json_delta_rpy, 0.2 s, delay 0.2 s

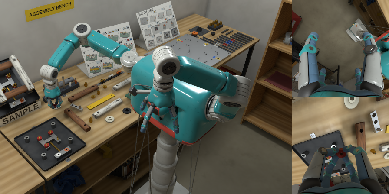R 368 -525 131, -1 0 -100, -45 89 0, 18, tips 0 -15 123, 17 0 123, 0 16 123, -14 0 123. L 433 237 576, 1 0 -100, 0 -100 0, 126, tips 0 73 123, 73 0 123, 0 -73 123, -73 0 123. Base. Camera 1031 679 1240, -60 -51 -62, -68 73 6

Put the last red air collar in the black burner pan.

{"right": {"position": {"x": 25.2, "y": 40.0, "z": -15.0}, "rotation": {"roll": 0.5, "pitch": 0.1, "yaw": -4.5}, "grip": 0.02}}
